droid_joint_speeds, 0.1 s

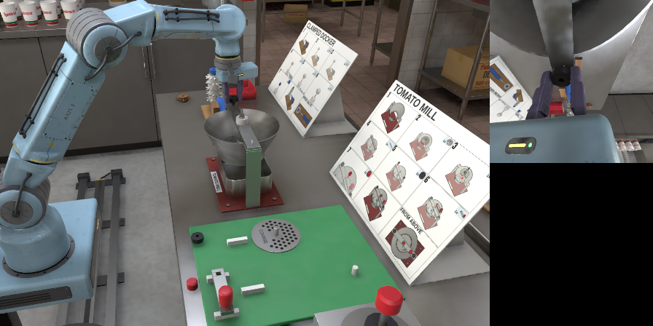R joints -3 29 26 75 -40 94 -100, 578 172 198, 0 1 -100, -99 -17 -1, 25. Torso joints 443. Base. Camera 381 -883 660, 19 83 -53, 98 -22 0

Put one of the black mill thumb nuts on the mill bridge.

[0.00, 0.01, -0.01, 0.03, -0.01, 0.01, 0.01, 0.79, -0.001, 0.000, 0.000, 0.00]
